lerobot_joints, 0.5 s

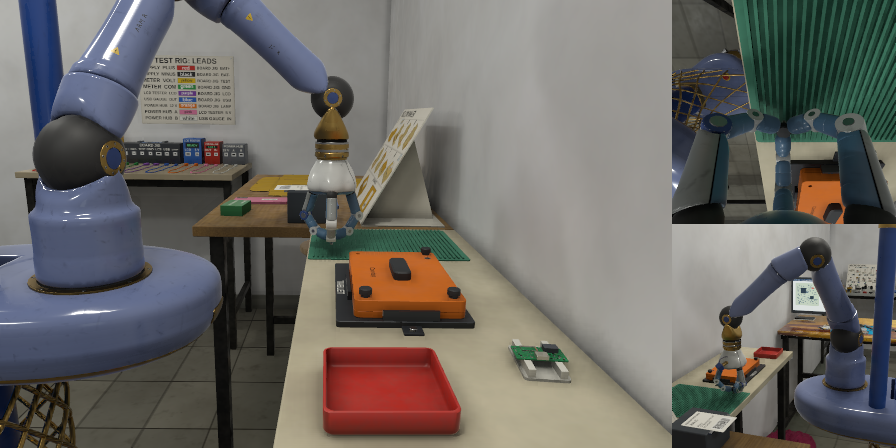R joints -73 29 -53 118 32 47 31, 402 195 823, 1 0 -100, 87 -50 0, 10, tips 0 -13 132, 11 6 131, -12 6 132. Torso joints 426. Base. Camera 398 -673 1047, 1 98 -22, 100 -1 1
{"j1.pos": -73.3, "j2.pos": 29.4, "j3.pos": -52.9, "j4.pos": 118.2, "j5.pos": 32.1, "j6.pos": 47.3, "j7.pos": 31.4, "grip.pos": 7, "thumb_x.pos": 0.0, "thumb_y.pos": -13.4, "thumb_z.pos": 131.9, "index_x.pos": 11.1, "index_y.pos": 6.3, "index_z.pos": 131.4, "middle_x.pos": -12.2, "middle_y.pos": 5.8, "middle_z.pos": 131.7, "t1.pos": 426.5, "forward.pos": 0.0, "left.pos": 0.0, "turn_left.pos": 0.0}

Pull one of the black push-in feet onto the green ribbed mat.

{"j1.pos": -71.7, "j2.pos": 31.1, "j3.pos": -51.1, "j4.pos": 118.2, "j5.pos": 33.5, "j6.pos": 47.2, "j7.pos": 30.5, "grip.pos": 0, "thumb_x.pos": 0.0, "thumb_y.pos": -6.0, "thumb_z.pos": 127.5, "index_x.pos": 3.2, "index_y.pos": 2.2, "index_z.pos": 126.3, "middle_x.pos": -3.0, "middle_y.pos": -1.1, "middle_z.pos": 124.7, "t1.pos": 426.5, "forward.pos": 0.0, "left.pos": 0.0, "turn_left.pos": 0.0}
